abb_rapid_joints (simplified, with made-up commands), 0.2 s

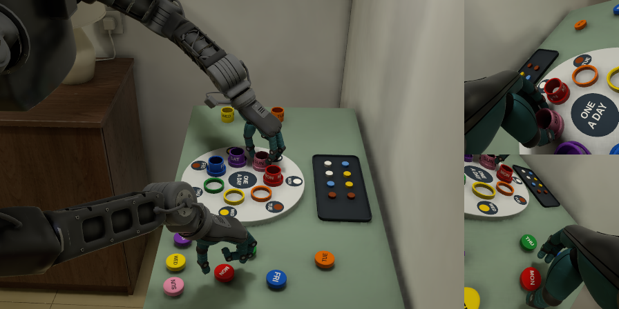R joints 47 73 -84 123 34 -37 41, 420 -236 46, -1 -1 -100, 86 50 -1, 59, tips 14 10 125, 24 84 125, 6 84 125, -10 40 66. L joints 36 46 -65 112 28 -57 41, 488 118 50, 1 0 -100, -90 43 -1, 31, tips 15 -22 124, 24 -67 125, 7 -68 125, -10 -43 56. Torso joints 475. Base. Camera 493 -952 799, -6 82 -57, 100 7 -1
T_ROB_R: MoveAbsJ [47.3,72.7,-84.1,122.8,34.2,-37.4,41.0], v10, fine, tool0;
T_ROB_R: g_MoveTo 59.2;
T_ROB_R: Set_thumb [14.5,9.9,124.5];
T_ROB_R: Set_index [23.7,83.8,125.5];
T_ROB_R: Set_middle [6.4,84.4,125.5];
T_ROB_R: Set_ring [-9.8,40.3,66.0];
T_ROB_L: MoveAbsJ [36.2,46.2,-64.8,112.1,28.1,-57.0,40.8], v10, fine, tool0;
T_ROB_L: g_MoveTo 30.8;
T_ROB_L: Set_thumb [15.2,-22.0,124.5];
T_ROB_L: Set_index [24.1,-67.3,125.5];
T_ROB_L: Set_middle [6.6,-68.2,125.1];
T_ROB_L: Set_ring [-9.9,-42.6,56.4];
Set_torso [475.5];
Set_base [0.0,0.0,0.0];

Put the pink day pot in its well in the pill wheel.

T_ROB_R: g_MoveTo 59.4;
T_ROB_R: Set_thumb [14.5,10.1,124.6];
T_ROB_R: Set_index [24.2,83.1,125.3];
T_ROB_R: Set_middle [6.4,84.7,125.5];
T_ROB_R: Set_ring [-9.9,40.3,65.5];
T_ROB_L: MoveAbsJ [36.7,46.4,-65.5,112.1,28.1,-56.9,41.2], v20, fine, tool0;
T_ROB_L: g_MoveTo 16.0;
T_ROB_L: Set_thumb [16.9,-37.3,121.4];
T_ROB_L: Set_index [22.9,-58.8,123.5];
T_ROB_L: Set_middle [6.3,-61.4,123.0];
T_ROB_L: Set_ring [-9.9,-42.6,56.3];
Set_base [-0.1,0.0,0.0];
